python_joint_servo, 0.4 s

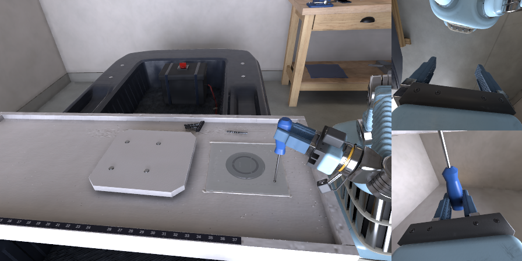R joints 6 27 -17 69 69 -98 -79, 448 -641 952, -43 -88 19, 90 -43 0, 29. L joints -69 22 -18 59 -6 115 49, 311 -31 962, 0 0 -100, 0 100 0, 94. Torso joints 240. Camera 925 -758 1298, -80 -14 -59, -13 99 -7
right.servo_j([0.112, 0.470, -0.294, 1.204, 1.206, -1.717, -1.377])
right.gripper.move(0.029)
left.servo_j([-1.203, 0.384, -0.322, 1.032, -0.111, 2.015, 0.853])
left.gripper.move(0.094)
torso.move(0.240)

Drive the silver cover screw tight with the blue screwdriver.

right.servo_j([0.091, 0.341, -0.277, 1.415, 1.139, -1.606, -1.285])
right.gripper.move(0.000)
left.servo_j([-1.202, 0.387, -0.322, 1.028, -0.110, 2.017, 0.852])
